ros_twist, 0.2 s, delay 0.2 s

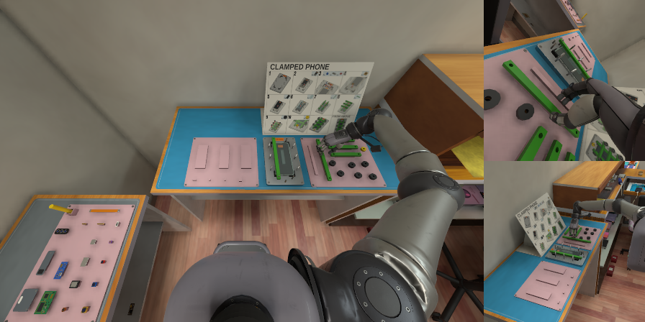R 500 -353 42, 0 0 -100, 0 100 0, 25, tips 13 21 104, 20 58 105, 5 58 105, -8 34 55. Base. Head 0 59. Camera 119 -3 604, 51 0 -86, 0 -100 0

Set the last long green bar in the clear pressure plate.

twist: {linear: {x: 0.000, y: 0.000, z: 0.000}, angular: {x: 0.00, y: 0.00, z: 0.00}}
gripper: {position: 0.025}
thumb: {thumb_x: 0.000, thumb_y: 0.000, thumb_z: 0.000}
index: {index_x: 0.000, index_y: 0.000, index_z: 0.000}
middle: {middle_x: 0.000, middle_y: 0.000, middle_z: 0.000}
ring: {ring_x: 0.000, ring_y: 0.000, ring_z: 0.000}
cmd_vel: {linear: {x: 0.000, y: 0.000}, angular: {z: 0.00}}
head: {pan: 0.00, tilt: 0.00}
